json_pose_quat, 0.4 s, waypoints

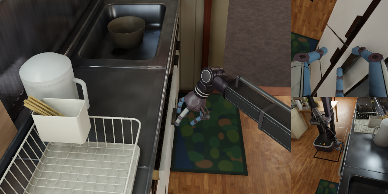R 599 563 21, 0 43 -90, 0 90 43, 71, tips 0 -44 147, 38 22 146, -38 22 147. Camera -436 511 973, 77 15 -62, 14 -99 -7
{"arm": {"position": [0.599, 0.563, 0.021], "rotation": [0.001, 0.002, -0.975, -0.223], "gripper": 0.071, "thumb": [0.000, -0.044, 0.147], "index": [0.038, 0.022, 0.146], "middle": [-0.038, 0.022, 0.147]}}

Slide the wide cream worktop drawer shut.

{"arm": {"position": [0.598, 0.603, 0.022], "rotation": [0.000, 0.002, -0.974, -0.226], "gripper": 0.075, "thumb": [0.000, -0.044, 0.146], "index": [0.038, 0.026, 0.147], "middle": [-0.039, 0.026, 0.147]}}
